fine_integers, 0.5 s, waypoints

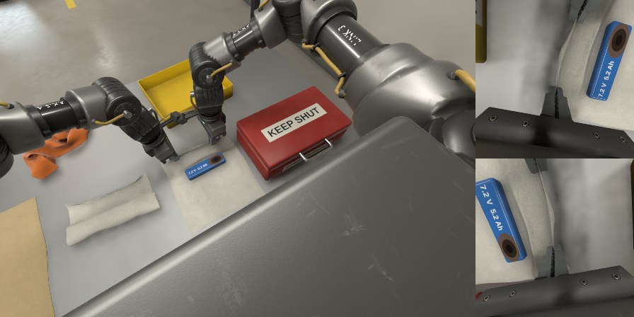R 509 -174 18, -2 7 -100, 100 0 -2, 3. L 515 -38 18, -3 -20 -98, -100 0 3, 3. Base. Head -31 61. Camera 107 -34 641, 41 -25 -88, -52 -86 0
50865,-17432,1770,-21714,-21748,-519,310,51539,-3764,1789,21065,-21008,1776,283,0,0,0,-5431,10649

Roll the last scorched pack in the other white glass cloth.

49954,-17405,4383,-21973,-22068,-1166,0,50559,-3766,4471,21290,-21376,2425,0,3,0,-2,-5432,10649
